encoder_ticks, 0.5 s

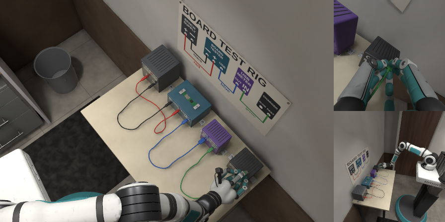R joints 24 75 87 -38 -52 120, 755 -185 90, 91 12 -39, 1 -96 -28, 10, tips 0 -16 147, 12 -5 145, 9 10 147, -6 8 145, -10 -3 145. Torso joints 842. Base. Camera 385 -274 1369, 20 33 -92, 85 -53 -1
2325,2905,3034,1616,1456,3409,10,0,-16,147,12,-5,145,9,10,147,-6,8,145,-10,-3,145,842,0,0,2048

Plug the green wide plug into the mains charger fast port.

2338,2887,3080,1611,1440,3392,0,0,2,137,-8,2,132,-6,-9,131,7,-9,132,10,4,131,842,0,0,2048
